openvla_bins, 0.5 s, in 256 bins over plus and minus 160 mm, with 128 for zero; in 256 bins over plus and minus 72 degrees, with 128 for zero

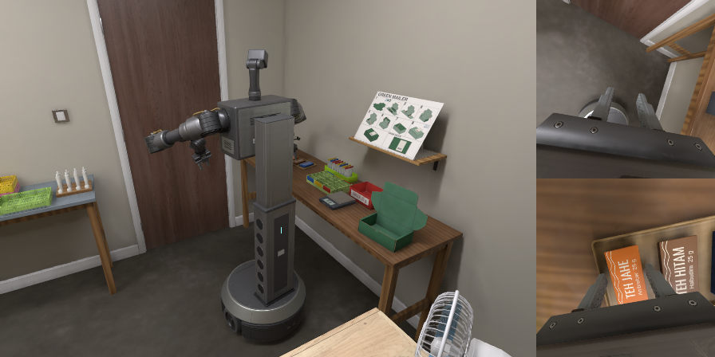R 195 -176 2583, 18 82 55, 67 31 -68, 67. L -416 -81 2081, 3 64 77, 81 -47 36, 40. Base. Camera 928, -1 -91 -41

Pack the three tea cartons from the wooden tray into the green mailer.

128 127 128 128 128 128 141 128 128 128 128 128 128 94 128 128 128
